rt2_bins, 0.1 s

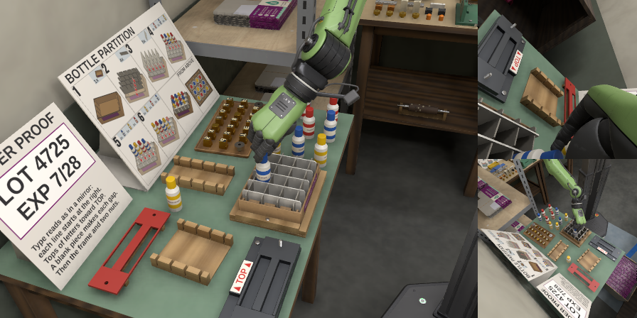R 329 -451 126, 3 -37 -93, 100 3 2, 6, tips 15 31 124, 16 60 125, 6 45 62, -10 43 55. Base. Camera 871 25 688, -55 -56 -62, -68 73 -5

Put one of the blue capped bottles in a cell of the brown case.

0 128 128 121 128 128 127 255 128 128 128 128 128 128 128 128 128 128 128 128 128 128 128
